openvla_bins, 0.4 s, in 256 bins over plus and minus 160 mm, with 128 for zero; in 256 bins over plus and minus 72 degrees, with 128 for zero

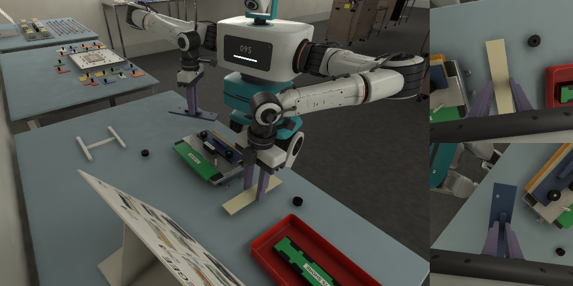R -85 -129 978, 0 81 59, -35 55 -76, 13. L 109 133 700, 0 81 59, 60 47 -64, 39. Base. Camera 1404, 0 -81 -59

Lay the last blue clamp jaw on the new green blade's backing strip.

159 126 102 129 169 159 1 128 128 128 128 128 128 66 128 128 128
